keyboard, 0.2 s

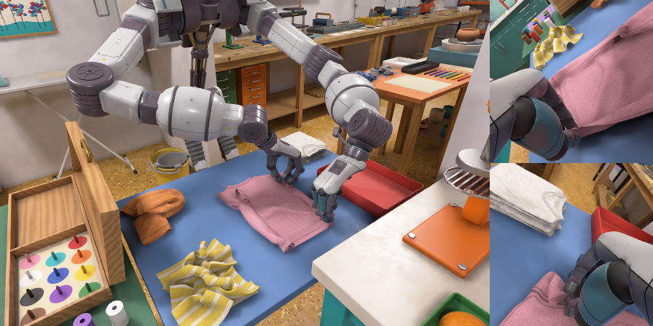R 98 563 828, -5 100 -1, 94 5 35, 3, tips 23 51 148, 30 71 151, 6 78 152. L 204 556 642, 4 100 -5, 81 0 58, 0, tips 22 -53 151, 25 -72 155, 6 -65 153. Base. Camera 585, -2 51 86, 100 5 0

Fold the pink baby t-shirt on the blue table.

R> d2 w1 x3 thumb 1 2 -1 index -1 -3 0 middle -1 -3 0
